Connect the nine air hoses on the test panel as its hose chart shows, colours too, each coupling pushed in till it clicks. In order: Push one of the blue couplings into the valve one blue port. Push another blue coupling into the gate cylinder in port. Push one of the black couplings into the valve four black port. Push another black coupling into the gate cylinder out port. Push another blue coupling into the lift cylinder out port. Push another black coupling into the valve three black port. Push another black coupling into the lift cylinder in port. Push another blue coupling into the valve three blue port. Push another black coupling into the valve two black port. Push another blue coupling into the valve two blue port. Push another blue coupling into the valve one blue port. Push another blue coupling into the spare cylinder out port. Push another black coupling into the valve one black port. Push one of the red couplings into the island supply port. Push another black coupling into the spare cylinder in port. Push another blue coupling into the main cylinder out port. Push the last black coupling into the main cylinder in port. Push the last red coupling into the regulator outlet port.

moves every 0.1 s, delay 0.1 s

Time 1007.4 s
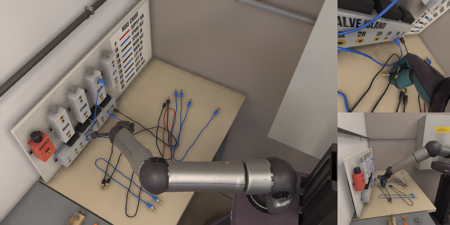C553 R451815450500600501496499600007t514531624i515562625m506544574r490541566l479539559e494716358

hold
Rt500498500
hold
R503504499
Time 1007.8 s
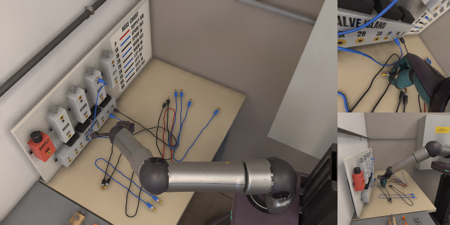C553 R451815450500600501496499600008t514530624i515562625m506544574r490541566l479539559e494716358

Rt501498501
Rt501499501
Ri499502500
hold
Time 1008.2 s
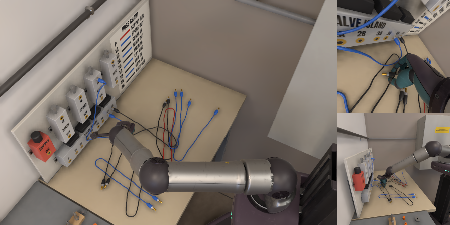C553 R451815450500600501496499600008t514530624i515563625m506544574r490541566l479539559e494716358

Rt501498501
hold
hold
hold
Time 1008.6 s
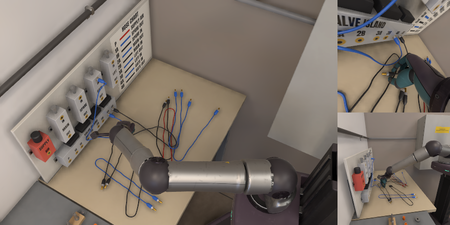C553 R451815450500600500496500600008t515531624i515564625m506544574r490541566l479539559e494716358

Ri500499500
hold
hold
hold
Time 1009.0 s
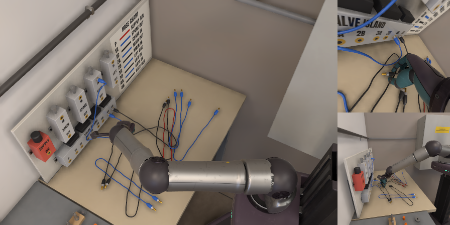C553 R451815450500600500496500600008t515531625i515563625m506544574r490541566l479539559e494716358

hold
hold
hold
Rt501497500i500501500
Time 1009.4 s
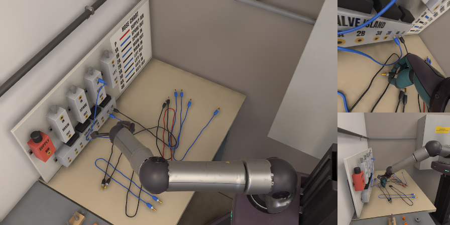C553 R451815450500600500496500600008t515531625i515563625m506544574r490541566l479539559e494716358

hold
hold
hold
Rt501500500i499500500
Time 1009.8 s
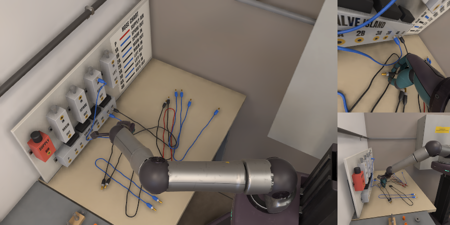C553 R451815450500600500496500600008t515530624i515563625m506544574r490541566l479539559e494716358

Rt500505499i500496499m500500499r500500499l500500499
Rt501509498i501491498m500500497r500500497l500500497
Rt501510497i502490497
Rt501507499i501496499m500500497r500500497l501500497
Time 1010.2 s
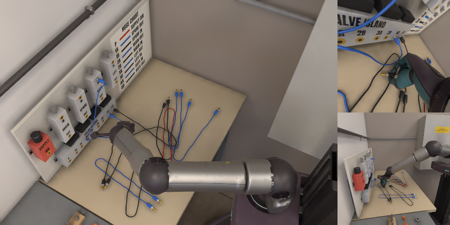C553 R451815450500600500496500600004t515532624i516559624m506544572r490541564l479539558e494716358

Rt501505499m500500497r500500497l501501498
Rt501504500i500499500m500500497l501501498
Rt501503500i499500500m500500497r500500497l500501498
Rt501502500r500501498
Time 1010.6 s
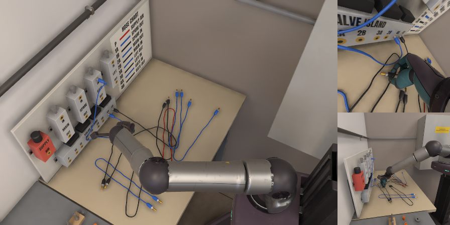C553 R451815450500600500496500600004t515532624i516559624m506544569r490541561l479540555e494716358

Rm500499500r500501500l500500501
Ri500501501m500499502r500500502
Rt501501500l500499502
Rt500501500m500500502r500500502l500499502
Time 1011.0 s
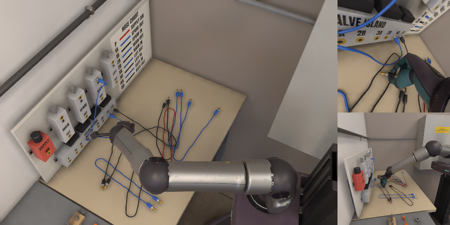C553 R451815450500600500496500600004t515532624i516559625m506543569r490541561l479540555e494716358

R502504500500498501500m500500502r500500502
R501504500499492504500m500500502l500500502
R501504500498485507500m500500502r500500502
R501504500497479509500
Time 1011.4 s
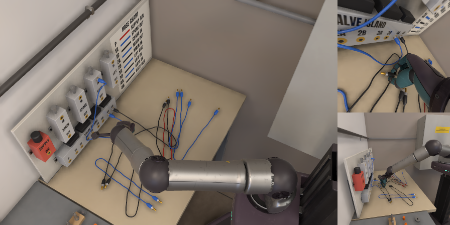C553 R451815450499600500492500600004t515532624i516559625m506543571r490541563l479539557e494715359

R501505500497477510500
R500506499497476511500m500500501
R499506498497478510500
R499506497498484508500
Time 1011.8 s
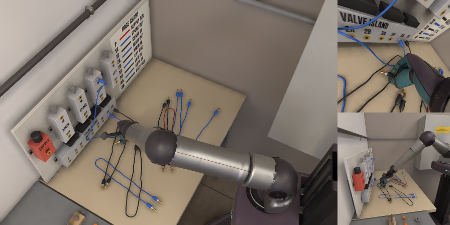C553 R451815450489599496470501595004t515532624i516559625m506543572r490541564l479539558e497701373

R499506498499490505500
hold
hold
Rl500500501
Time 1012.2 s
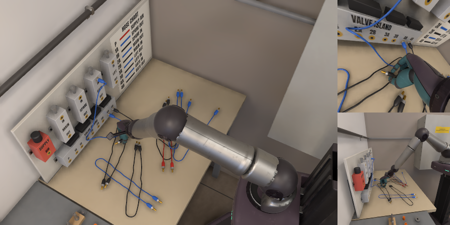C553 R450815450485599493459500591005t514532624i516560625m507543573r490541564l479539558e503694387

R501506499
hold
hold
hold
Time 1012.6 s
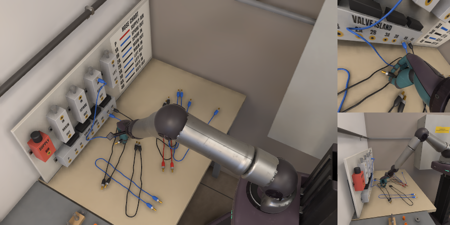C553 R450815450485599493459500591005t514532624i516560625m507543573r490541564l478539559e504693388

hold
hold
hold
Rt502503500i500499500
